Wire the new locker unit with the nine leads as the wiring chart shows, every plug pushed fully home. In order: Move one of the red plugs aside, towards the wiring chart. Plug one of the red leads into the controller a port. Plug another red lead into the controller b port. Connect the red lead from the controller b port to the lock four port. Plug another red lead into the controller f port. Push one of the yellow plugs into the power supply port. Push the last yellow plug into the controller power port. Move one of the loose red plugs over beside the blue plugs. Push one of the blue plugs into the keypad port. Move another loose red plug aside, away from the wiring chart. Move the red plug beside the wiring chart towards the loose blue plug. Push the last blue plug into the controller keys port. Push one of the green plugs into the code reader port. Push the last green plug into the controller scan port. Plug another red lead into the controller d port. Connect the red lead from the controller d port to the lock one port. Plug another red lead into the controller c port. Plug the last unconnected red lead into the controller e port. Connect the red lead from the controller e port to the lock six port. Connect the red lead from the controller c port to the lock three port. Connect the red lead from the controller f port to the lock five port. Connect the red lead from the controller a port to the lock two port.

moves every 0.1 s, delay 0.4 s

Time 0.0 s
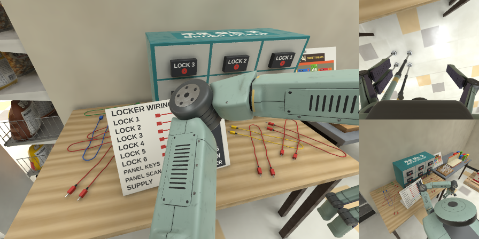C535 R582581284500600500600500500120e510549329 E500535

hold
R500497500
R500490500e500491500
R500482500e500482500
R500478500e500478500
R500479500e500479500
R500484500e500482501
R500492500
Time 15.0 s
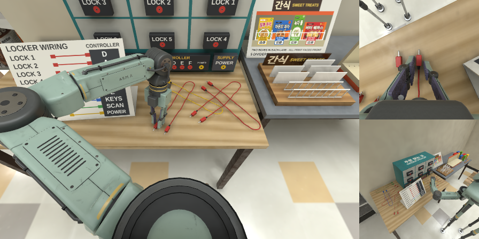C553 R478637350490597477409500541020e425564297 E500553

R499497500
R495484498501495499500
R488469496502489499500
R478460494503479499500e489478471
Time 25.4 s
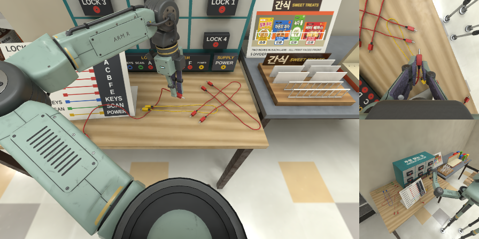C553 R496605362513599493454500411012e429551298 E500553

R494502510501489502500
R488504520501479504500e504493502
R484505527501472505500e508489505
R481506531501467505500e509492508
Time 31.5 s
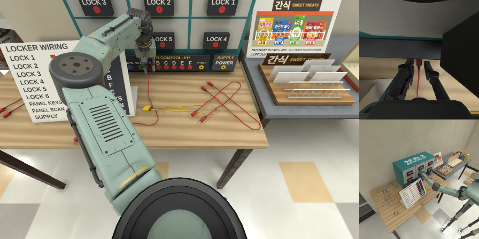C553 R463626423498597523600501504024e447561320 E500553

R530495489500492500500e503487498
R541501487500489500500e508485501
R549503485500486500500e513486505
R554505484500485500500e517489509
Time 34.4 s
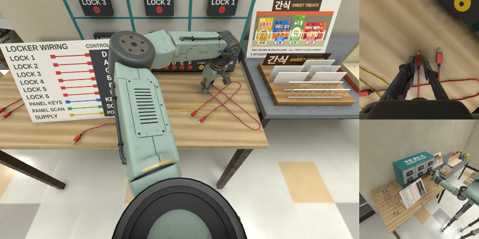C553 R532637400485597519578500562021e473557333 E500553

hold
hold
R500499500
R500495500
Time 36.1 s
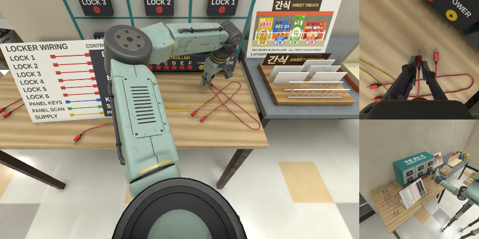C553 R531629400485597519579500561012e472552331 E500553

R444492516500517500500e469504483
R446493515500517500500e473505484
R445493515500517501500e476507485
R447493514501517501500e479508487
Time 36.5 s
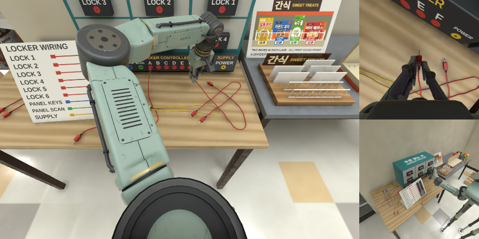C553 R514623404489597521589500546012e460551325 E500553

R454495512501515500500e484507490
R463499511500512500500
R477506508500507501500
R490513505500503501500
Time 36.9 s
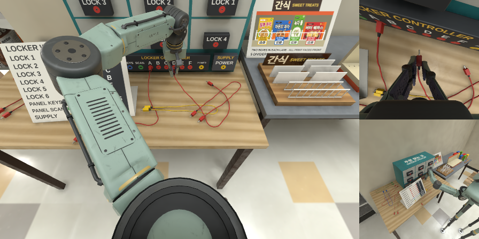C553 R490620411495597523598500522012e448553318 E500553

R496518504
R499517503
R500511501
R501503500
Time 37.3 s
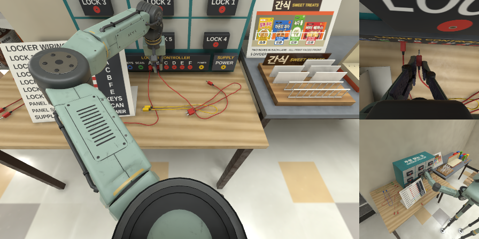C553 R474620415500597524600499504012e443557316 E500553

R500500500500501500500
hold
hold
R501499504
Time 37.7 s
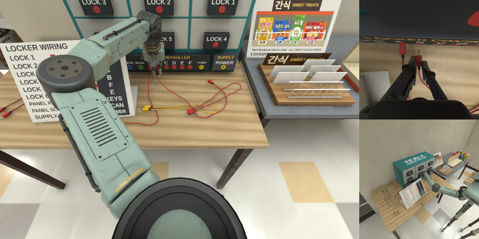C553 R473626416499597524600500503012e443561317 E500553

R501499508
R501499508
R500500506501499500500
R500500505
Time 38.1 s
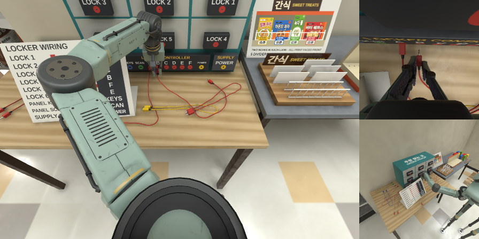C553 R473626416499597524600500503012e443561317 E500553

R500500504
hold
hold
hold
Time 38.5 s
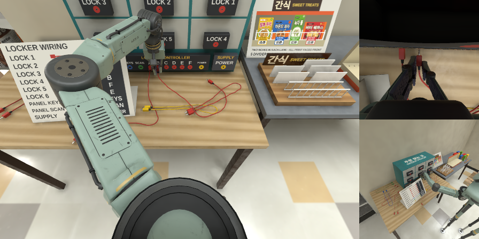C553 R473626419499597524600500503012e445562319 E500553

R500500505
R500501509
R500502511e509501507
R500503511e508500505
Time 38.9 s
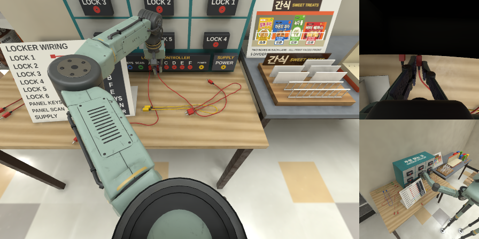C553 R473626420499597524600500503012e446562320 E500553

R500504509504501500500
R500504505505501500500
R500502503502500500500
R500499501499500500500
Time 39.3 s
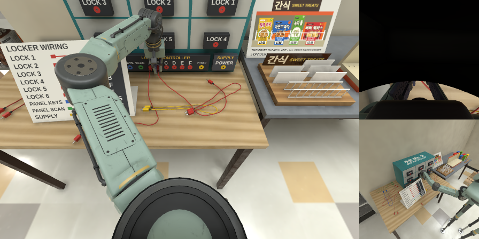C553 R473626423499597523600500503012e448563322 E500553

R501499501499500500500
hold
hold
R500499501500500500512
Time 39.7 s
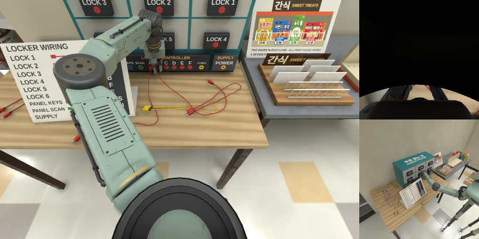C553 R473626423499597525600500503012e448563321 E500553

hold
hold
R500501500
hold
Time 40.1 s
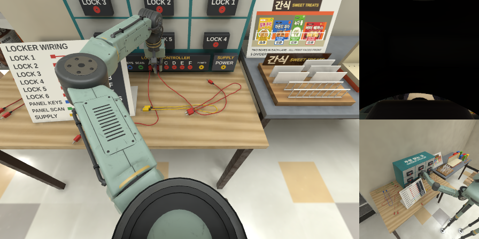C553 R473626423499597524600500503012e449563321 E500553

hold
R500494497
R500484493
R503478491500499500500
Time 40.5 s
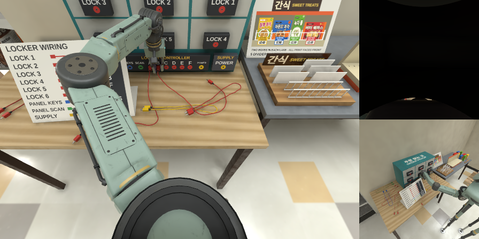C553 R473626423499597524600500503024e449563322 E500553

R508481492500498499500
R518488493500496500512e502487497
R527495493500494500500e507488502
R537498494500492500500e513491507
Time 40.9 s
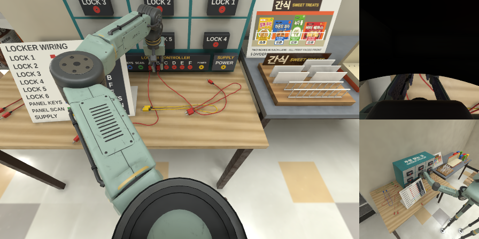C553 R473622421499597524600500503024e448561320 E500553

R542501494499490500500e517495510
R548503493499489500500e521495512
R552504493500488500500e525494513
R556504493500488500500e530495515
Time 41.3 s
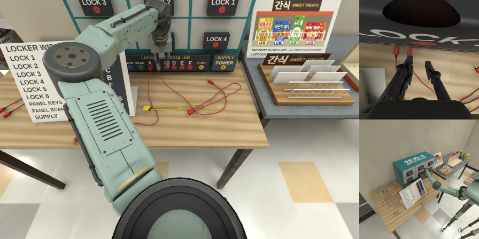C553 R482617418498597525599500511033e448556319 E500553

R559503493500487500500e534497516
R560503492500486500500e538498516
R560504492500486500500e541500515
R555505493500487500500e540503513
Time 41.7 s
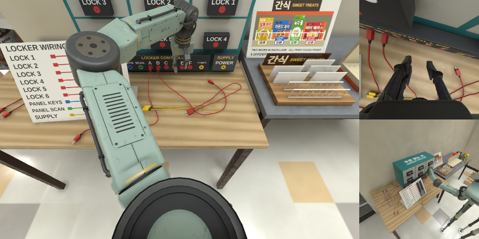C553 R504618415493597523596500528036e457553324 E500553

R546508493500489500500e535505511
R531512496500493500500e524507507
R517515498500496499500e514507505
R508514499e505506502
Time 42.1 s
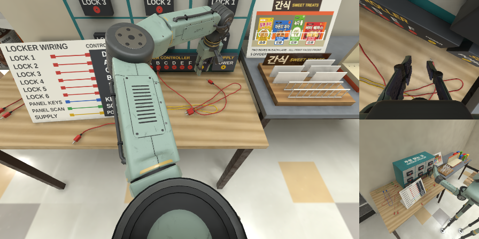C553 R530620412489597522588500547036e473552332 E500553

Re500503501
hold
hold
hold
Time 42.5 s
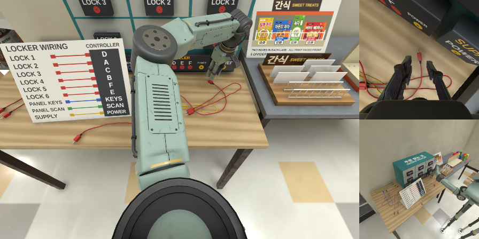C553 R541625411487597520583500555036e485555335 E500553

R499506502500494501485
R499512504500488501500
R500516504500489501500
R499517503500492500500
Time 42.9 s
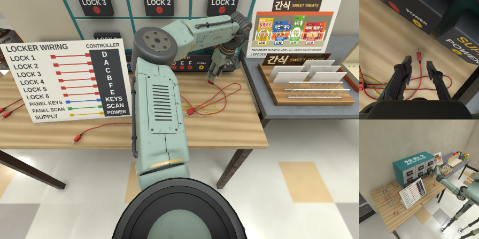C553 R542626410487597520583499555036e485556336 E500553

R499517501
R499517500
R500511500
hold
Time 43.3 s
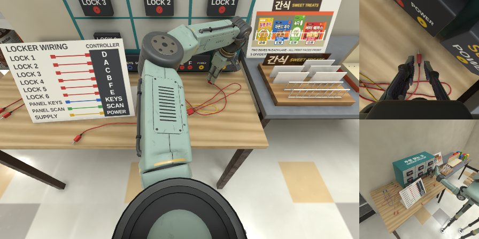C553 R541632412483597518575501566021e489559337 E500553

hold
R500500500500500500479
hold
hold
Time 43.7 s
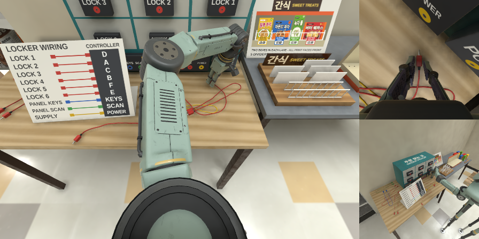C553 R541637412484597518574500568021e489563337 E500553

hold
hold
hold
hold
hold
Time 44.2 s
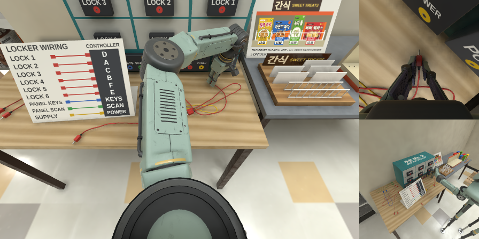C553 R541637412484597518574500567013e489563338 E500553

R500498500
R501484498500502500500e499489498
R501467496499505499500e496481496
R502454493497509498500e493478494
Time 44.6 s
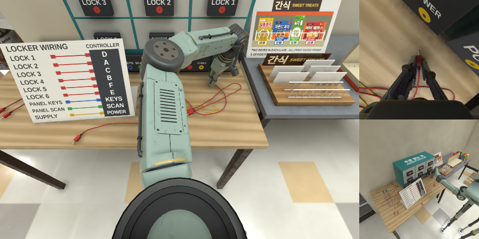C553 R541637412484597518574500567012e489563337 E500553

R504448491496512497500e493477493
R505444489496515497500e493475492
R505446488497516498500
R506445489500516499500e491486493
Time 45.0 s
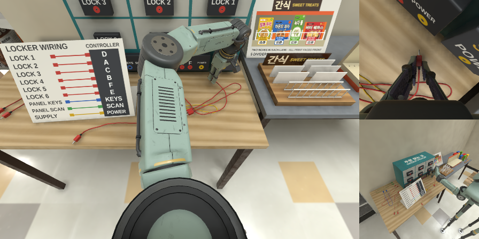C553 R542630411485597518576500565012e488558336 E500553

R506446489503516499500
R505447490506515499500e487488492
R505446490508515498500e486493494
R505446490510515498500e486494494
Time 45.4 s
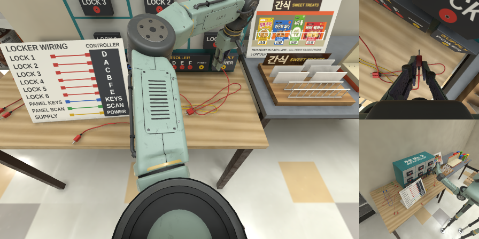C553 R544607407492598516588499547012e484548333 E500553

R506446490511514497500e486490491
R505450491511513497500e488495494
R504453492510513497500
R503465494508510497500
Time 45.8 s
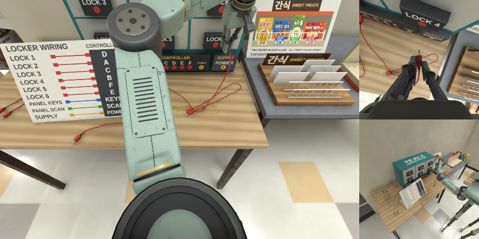C553 R546583402499597526597494525012e479543330 E500553

R502478496505506497500
R502489499
R501497500501501500500
hold
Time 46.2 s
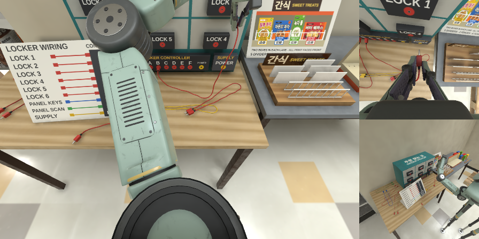C553 R548560398510591540599488503012e473540327 E500553

R500500500
hold
hold
hold
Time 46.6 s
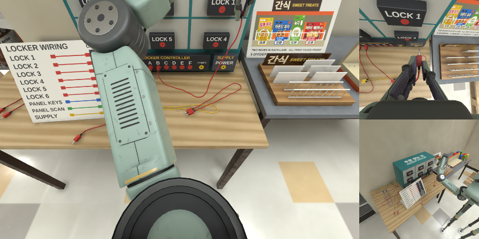C553 R549554397514589544599486497012e472539326 E500553

hold
hold
hold
hold
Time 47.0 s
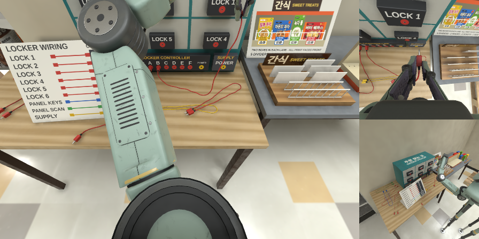C553 R549554397514589544599486496012e472539326 E500553

hold
hold
hold
hold
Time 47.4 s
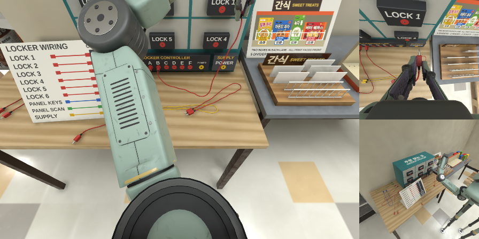C553 R549554397514589544599486497012e472539326 E500553

hold
hold
R497515507498499501500
R494531515495499503500
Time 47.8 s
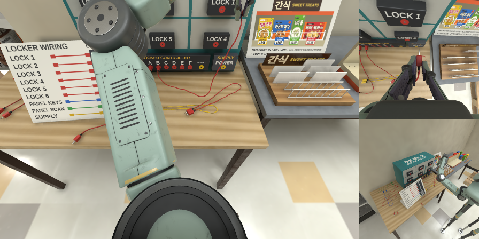C553 R549554397514589544599486497012e472539326 E500553

R491543521493499504500e507516510
R490548522493498505500e509517510
R490549523493498505500e511519511
R490550523492498505500e515521512
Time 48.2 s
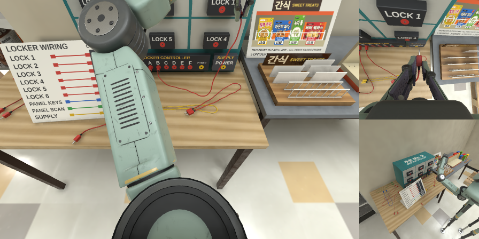C553 R548556398513589543599487497012e472540327 E500553

R491547522493498505500e516520511
R492542520495499504500e514520509
R495529515497499503500e511513505
R497520510
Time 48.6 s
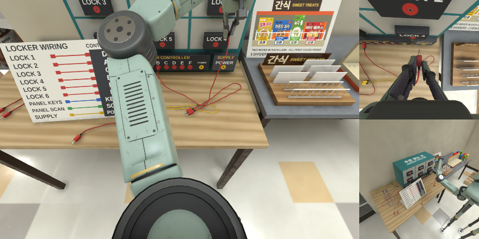C553 R544576407506594533600493501012e476548331 E500553

R499509505
R500502502500500500500
R500500500
hold
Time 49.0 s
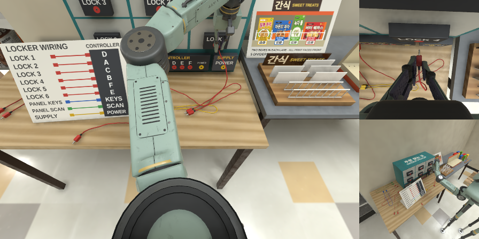C553 R541594415500597524600499503012e483556335 E500553

hold
hold
R500499504
R500498507
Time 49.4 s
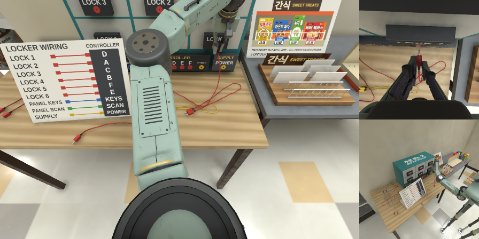C553 R541596417499597524600500503012e483557335 E500553

R500499507
R500499506
R500500506
R500500505
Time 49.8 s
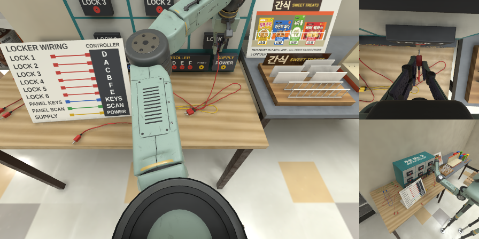C553 R541596418499597524600500503012e484557336 E500553

hold
hold
hold
R500500505
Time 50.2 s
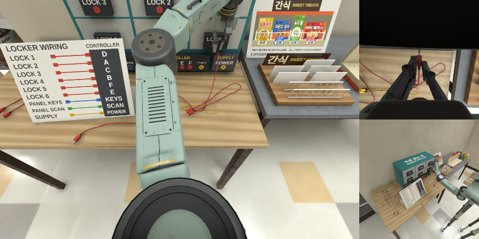C553 R541596420499597524600500503012e487557336 E500553

R500501508
R500502510
R499503511
R499503510504500500500
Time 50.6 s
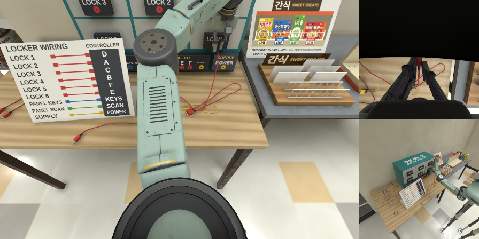C553 R541596421499597524600500503012e489557336 E500553

R500504507506500500500
R500501503502500500500
R500499501498500500500
hold
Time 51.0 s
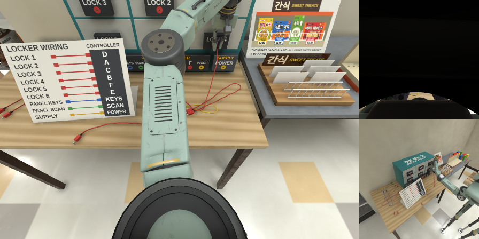C553 R541596424499597523600500503012e492558337 E500553

R500499500
hold
hold
R500499501500500500512
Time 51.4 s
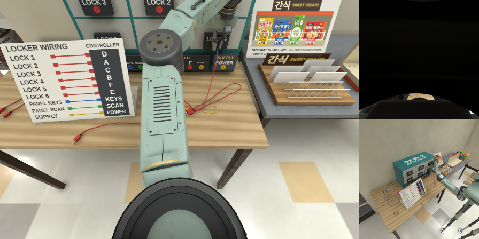C553 R541596423499597524600501503012e491558337 E500553

hold
hold
hold
hold
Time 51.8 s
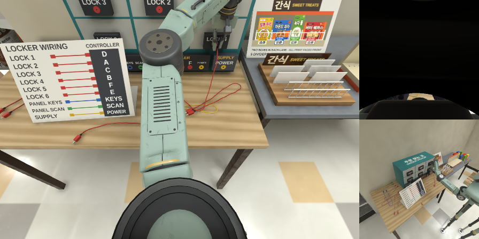C553 R541596423499597524600500503012e491558337 E500553

hold
R500494497
R500484493
R499480491500503500500e495487497
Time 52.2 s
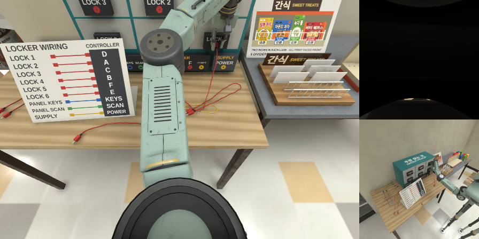C553 R541596424499597524600500503024e491557337 E500553

R498484490499508500500
R496492488499515499500
R495500485498522499500
R493505483498527499528
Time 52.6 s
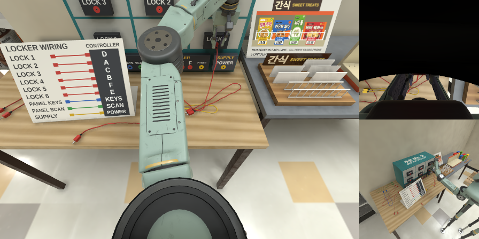C553 R541591422499597524600500503024e490556336 E500553

R494507483498530499500e475507496
R494508483497531500500
R494509484497531500500
R493510483497532500500
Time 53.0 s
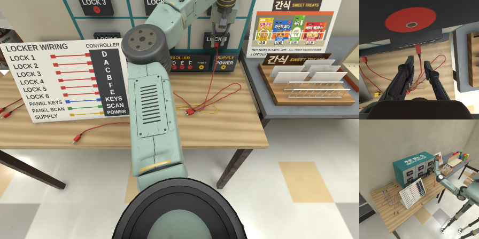C553 R539589416506597522597500477024e483554335 E500553

R492510482497535501500e488510498
R493511481498537501500e489508498
R493511481498536501500e490509498
R493511481498537501500e493508499
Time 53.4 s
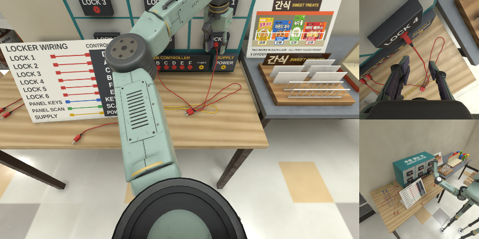C553 R536592409515598514576498436050e473558333 E500553

R494510481498536502500
R494511481498536503500
R494511480498537502500e495501498
R494511481499537502500e493494496
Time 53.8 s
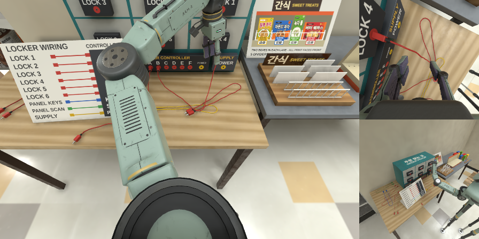C553 R533597400517598502531497405052e468563332 E500553

R494510481500536502500e492491495
R494511480500536503500e493490495
R494511480500536503500e494492496
R494510480500536502500e492490494
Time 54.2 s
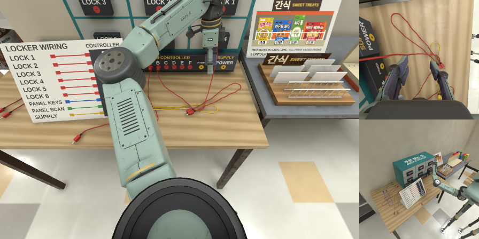C553 R530602392512599492477495403052e466565331 E500553

R494510480500536502500e491493494
R494510480501536502500e490500495
R494512479501537502500e489504495
R494511479502537501500e487505494
